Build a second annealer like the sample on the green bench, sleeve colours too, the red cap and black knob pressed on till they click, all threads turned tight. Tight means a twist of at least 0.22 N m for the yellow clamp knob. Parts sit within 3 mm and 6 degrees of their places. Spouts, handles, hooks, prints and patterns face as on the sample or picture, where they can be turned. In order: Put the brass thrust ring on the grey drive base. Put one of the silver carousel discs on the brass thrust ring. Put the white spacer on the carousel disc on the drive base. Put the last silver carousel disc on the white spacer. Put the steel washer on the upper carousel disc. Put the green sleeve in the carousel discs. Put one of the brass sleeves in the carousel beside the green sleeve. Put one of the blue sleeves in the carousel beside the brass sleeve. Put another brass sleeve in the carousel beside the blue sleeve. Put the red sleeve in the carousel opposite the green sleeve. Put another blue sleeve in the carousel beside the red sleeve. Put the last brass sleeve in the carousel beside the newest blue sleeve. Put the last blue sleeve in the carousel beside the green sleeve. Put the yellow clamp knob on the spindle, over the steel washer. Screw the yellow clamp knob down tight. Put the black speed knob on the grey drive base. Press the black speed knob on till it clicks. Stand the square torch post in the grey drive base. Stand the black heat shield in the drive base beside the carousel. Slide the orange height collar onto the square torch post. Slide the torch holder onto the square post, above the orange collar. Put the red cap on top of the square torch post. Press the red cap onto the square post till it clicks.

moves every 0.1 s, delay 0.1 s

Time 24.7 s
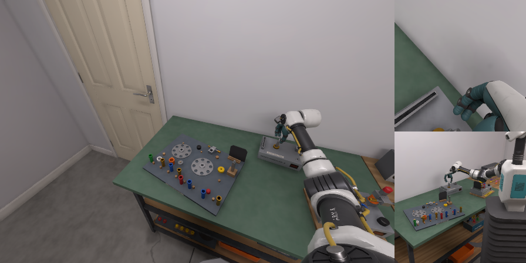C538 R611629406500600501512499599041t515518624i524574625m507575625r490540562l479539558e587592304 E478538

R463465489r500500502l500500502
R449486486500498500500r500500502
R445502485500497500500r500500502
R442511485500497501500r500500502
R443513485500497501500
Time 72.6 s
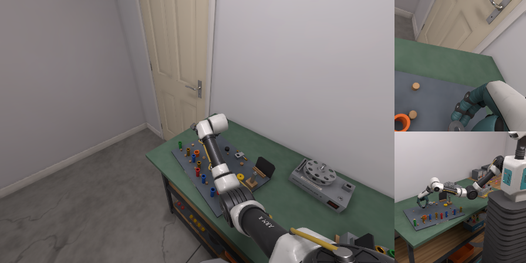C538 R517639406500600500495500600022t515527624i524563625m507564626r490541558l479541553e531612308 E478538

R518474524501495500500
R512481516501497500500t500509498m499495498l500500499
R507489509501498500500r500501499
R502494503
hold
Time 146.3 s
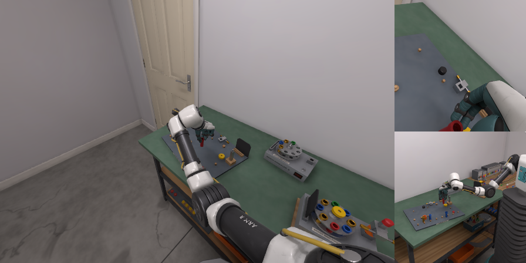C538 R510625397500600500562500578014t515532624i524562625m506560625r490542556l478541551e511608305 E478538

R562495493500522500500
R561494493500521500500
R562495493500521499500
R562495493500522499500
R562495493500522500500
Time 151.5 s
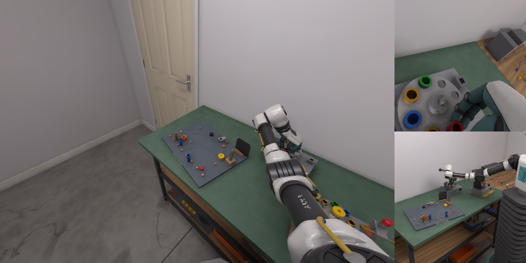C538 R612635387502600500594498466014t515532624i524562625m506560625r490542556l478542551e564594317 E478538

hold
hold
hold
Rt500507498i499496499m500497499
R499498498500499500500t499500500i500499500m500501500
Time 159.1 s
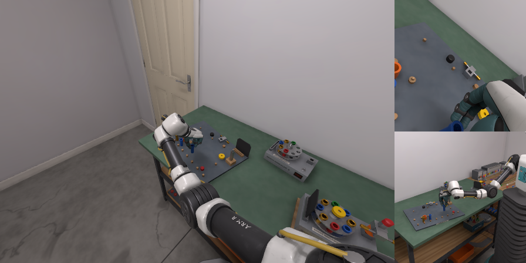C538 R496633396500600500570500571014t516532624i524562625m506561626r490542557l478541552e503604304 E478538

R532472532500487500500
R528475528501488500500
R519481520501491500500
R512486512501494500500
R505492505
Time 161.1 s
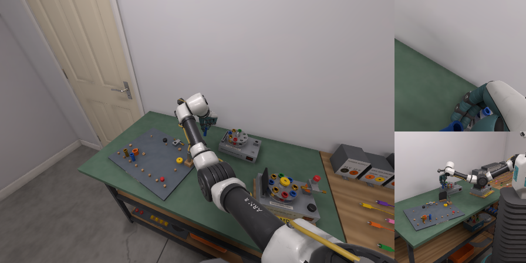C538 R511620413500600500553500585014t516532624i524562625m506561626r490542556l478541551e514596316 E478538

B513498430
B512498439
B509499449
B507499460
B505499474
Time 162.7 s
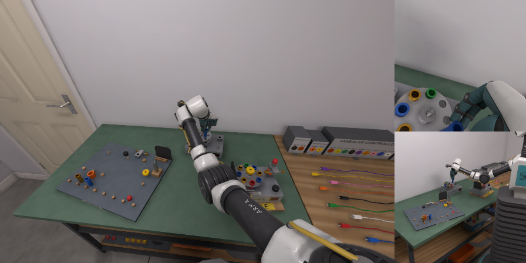C538 R512623412501600501553499585014t515532624i524562625m506561626r490543556l478541551e514598315 E478538

R500508499
R500505499
R500504498
R500502498
hold
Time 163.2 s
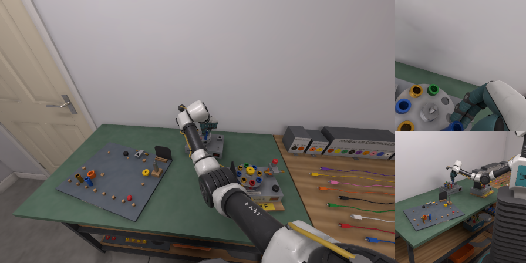C538 R512627412501600502553498585014t515532624i524562625m506561626r490543556l478541551e515600314 E478538

hold
R499502499
R499507499i498492497m500493497
R499511498
R500511498
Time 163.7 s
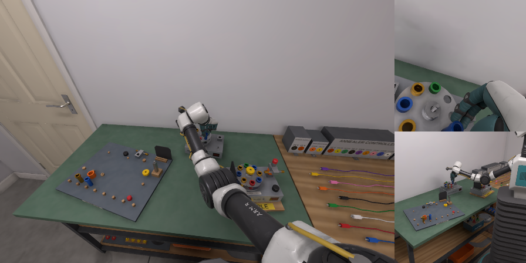C538 R512630412501600502553498585014t515532624i523561625m506561626r490542556l478541551e515600313 E478538

R500510498
R500508499
R499506499
R499505498
R499503498
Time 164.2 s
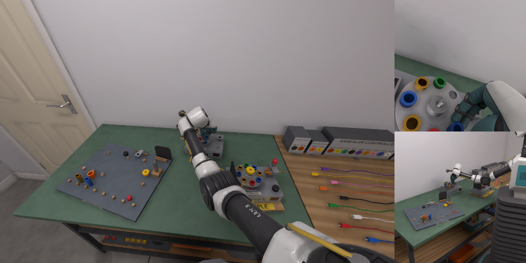C538 R512635412501600502553498585015t515531624i523561625m506561626r490542556l478541551e515601312 E478538

hold
hold
hold
Rt501510497i499495498m500495498
Rt500504499i500498499m500498499
R499498499500499500500t500499500i500501500m500501500
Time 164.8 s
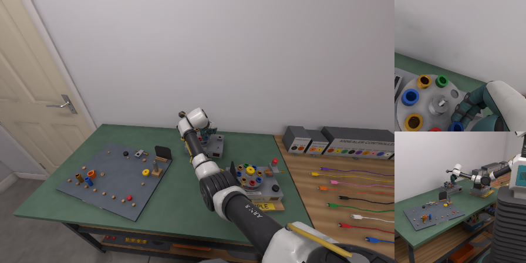C538 R512636412501600502553498585015t515531624i523561625m506561626r490543556l478541551e515602312 E478538

Rt500497500i500503500m500503500
R500494498500500500500t500495500i500505500m500505500
R500488499t500498500i500502500m500504500r500499502l500499501
R501478501500499500500t500494500i500506501m500508500r500499504l500499503
R503471505500497500500m500506500
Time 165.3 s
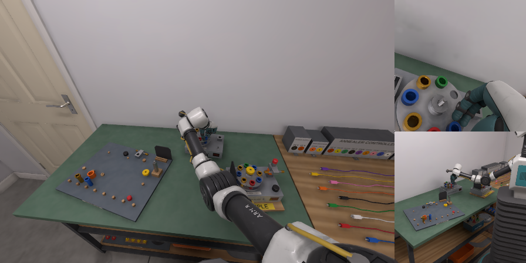C538 R512634412501600501553498585024t515527624i523566625m506565626r490542557l478541551e515602312 E478538

R507473509500493501500m500504500r500497504l501498504
R510481512499491501500i501502500r500498504l501499505
R509488511499491501500
R506493508499494500500r500500502
Rr500500502l500500502
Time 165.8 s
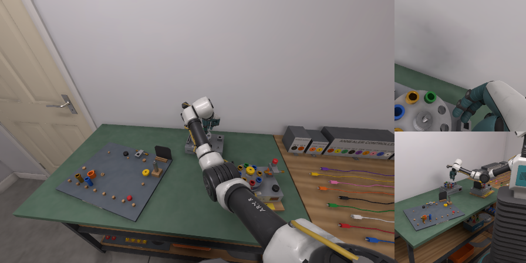C538 R516625417500600500544500590034t515523624i524571626m506571626r490539563l479539558e518596317 E478538

R500497500500499500500
Rr500501501
Rr500501501
hold
B500500502
B500500509
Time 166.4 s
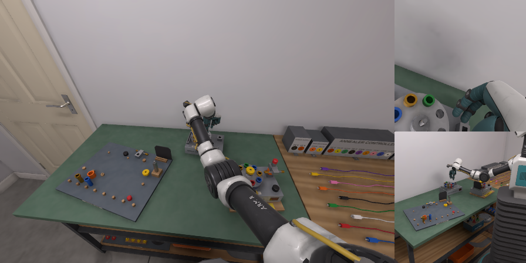C538 R516624418500600500541500591034t515522624i524571626m506571626r490540566l478539560e519595318 E478538

B500500520
B500500532
B500500542
B500500552
B500500560
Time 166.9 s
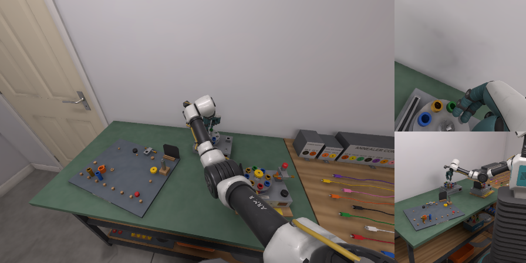C538 R516624418500600500541500591034t515522624i524571626m506571626r490540566l478539560e518595318 E478538

B500500567
B500500573
B499500580
B499499582
B500499584
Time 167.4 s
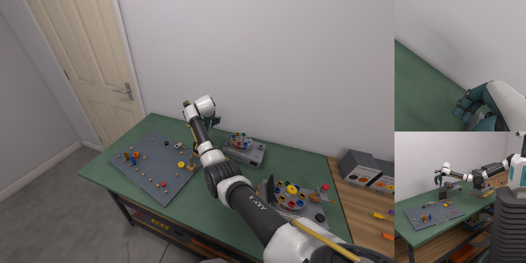C538 R516624418500600500541500591034t515522624i524571626m506571626r490540566l478539560e518595318 E478538

B500500584
B500500585
B500500582
B500500577
B500500571
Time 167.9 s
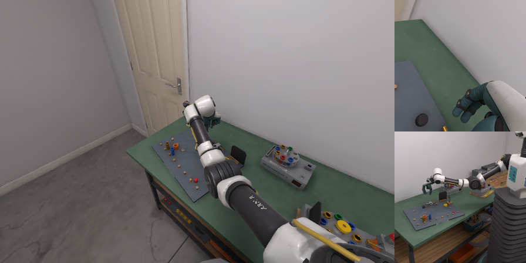C538 R516624418500600500541500591034t515522624i524571626m506571626r490540566l478539560e519595318 E478538

B500500566
B500500558
B500500550
B499500539
B500500528
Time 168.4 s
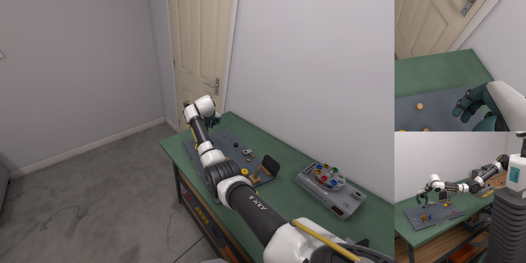C538 R516624418500600500541500591034t515522624i524571626m506571626r490540566l478539560e519595318 E478538

B500500518
hold
hold
hold
hold
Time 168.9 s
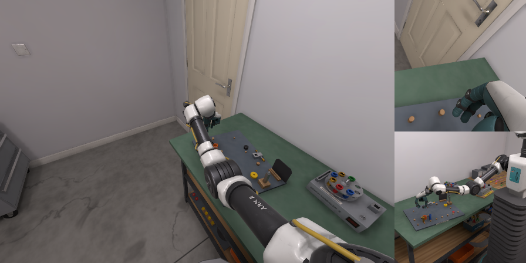C538 R516624418500600500541500591034t515522624i524571626m506571626r490540566l478539560e519595318 E478538

hold
R499499498
R498504498
R498511498
R498519498
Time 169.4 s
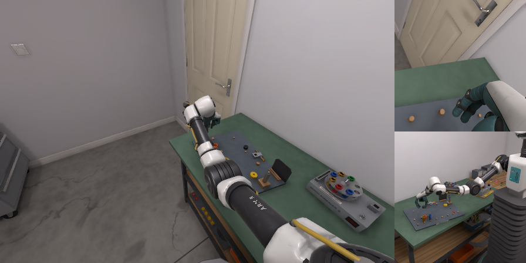C538 R516625418500600500541500591034t515522624i524571626m506571626r490540566l478539560e519596318 E478538

R499524498
R499527498
R499527499
R499527499
R499526498
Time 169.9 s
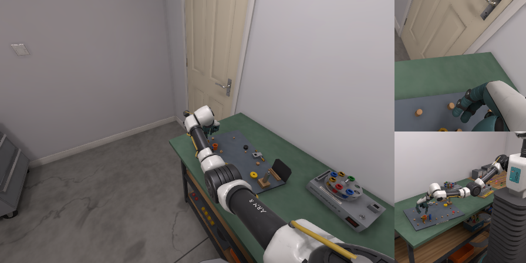C538 R516638418500600500541500591034t515522624i524571626m506571626r490540566l478539560e519598316 E478538

R499523498
R499518498
R500509499
hold
R500498499
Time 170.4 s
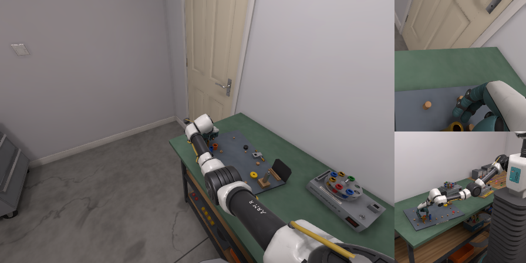C538 R516647417500600500541500591034t515522624i524571626m506571626r490540566l478539560e519600315 E478538

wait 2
Rt500505500i500494500m500494500
hold
Rt500505500i500494500m500494500
Rt500504500i500494500m500494500
Rt500504500i500494500m500494500
Rt500504500i500494500m500494500
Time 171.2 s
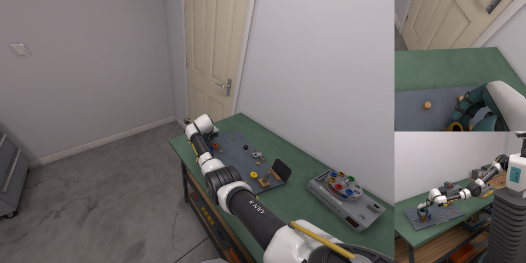C538 R516647418500600500541500591022t515528624i524565626m506565626r490540566l478539560e519599315 E478538

Rt500499500
Rt501506498i499497498m500497498l500500499
Rt501512497i499496498m500496497r500500497l500500497
Rt502517495i498495498m500495497l501500497
Rt501515496i499494498r500500497
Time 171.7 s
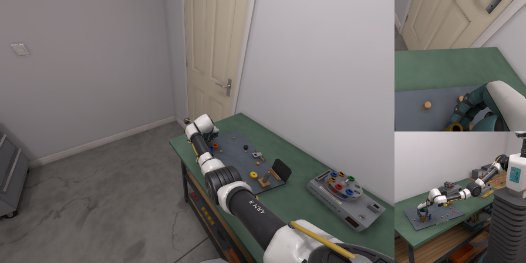C538 R516647418500600500541500591016t515529624i524559625m506559626r490540566l478539559e519599315 E478538

Ri498492498m500493497r500500497l501501498
R499494498l501500498
R499487498r500500497l500500498
R504477497500498500500t501512497i499493498m499494498r500500497l500500498
R513466496500496500500l500500498
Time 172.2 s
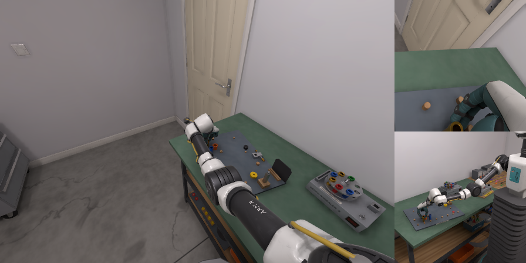C538 R516646417500600500541500591015t515530624i523560626m507560625r491540561l479540555e519600315 E478538

R527461494500493500500r500501497l500501498
R542463491500489500500l500501498
R552469489500485500500
R556472488500484500500r499501499l500501499
R555472489500484500500t501513496i499492497
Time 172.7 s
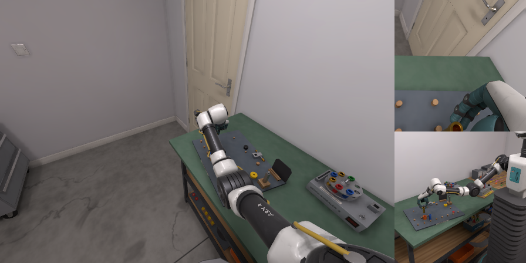C538 R530631415500600500529500596015t515530624i524560626m506559625r491541557l479541552e531604314 E478538

R555471488500484500500r499502499
R554472488499484500500
R551473489500485500500
R542477491500488500500
R530483493500491500500
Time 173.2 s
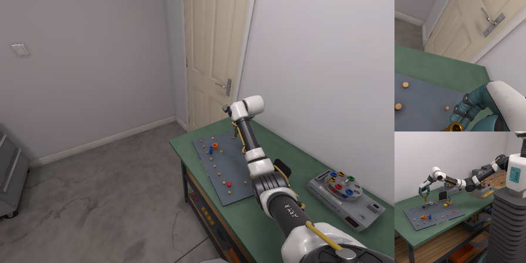C538 R553620410500600500506500600014t515530624i524559625m506559625r490543556l478542551e557604313 E478538

R516490495
hold
hold
R499498499500500500500
hold
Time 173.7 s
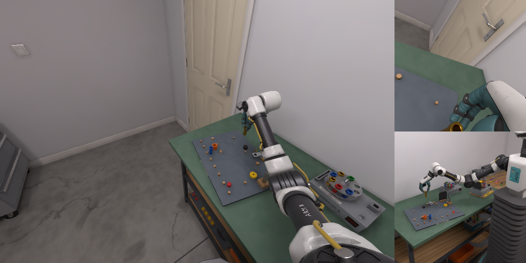C538 R563615408500600500495500600014t515530624i524559625m506559625r490543556l478542551e566600312 E478538

hold
Rt501514496m500494497 B500500493
B500500482
B500500467
B500500455
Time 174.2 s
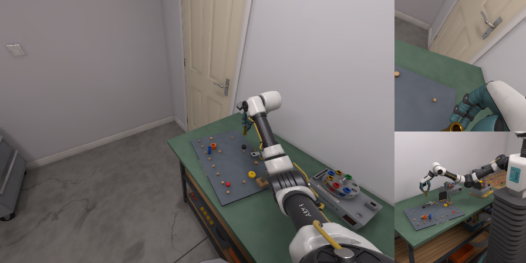C538 R563615408500600499495501600014t515530624i524559625m506559625r490543556l478542551e566600312 E478538

B500500443
B500500435
B500500427
B500500422
B499500419
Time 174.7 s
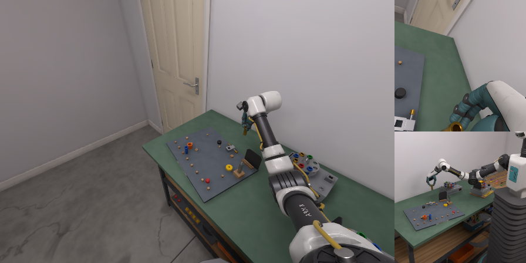C538 R563615408500600500495500600014t515530624i525559625m506559625r490543556l478542551e566600312 E478538

B499500419
B500500422
B500501427
R498498499 B500501435
B500500444
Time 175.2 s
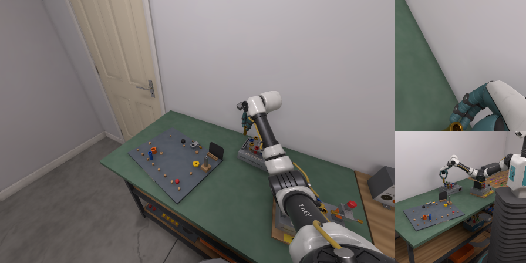C538 R563615408500600500495500600014t515530624i524559625m506559625r490543556l478542551e566600312 E478538

B500500457
B500500469
B500500483
hold
hold
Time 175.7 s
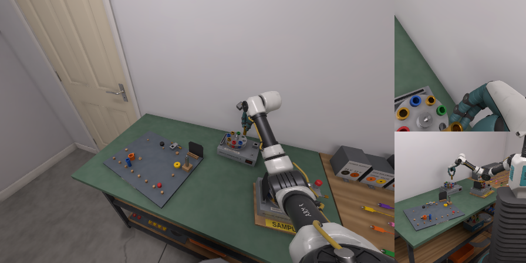C538 R563615409500600500495500600014t515530624i524559625m506559625r490543556l478542551e566600312 E478538

hold
R501504498500500501500 B500500499
R502510498500500502500
R503519498500500502500
R502522498500500502500
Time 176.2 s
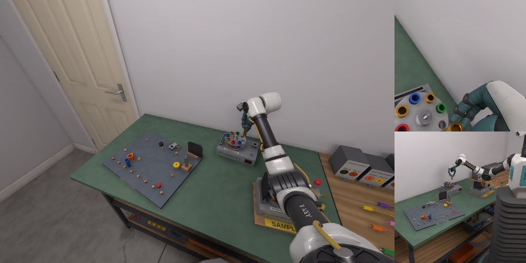C538 R564616408499600499495500600014t515530624i524559625m506559625r490543556l478542551e567601311 E478538

R501521498
R500515499
R499509499
R499506498
R499502498
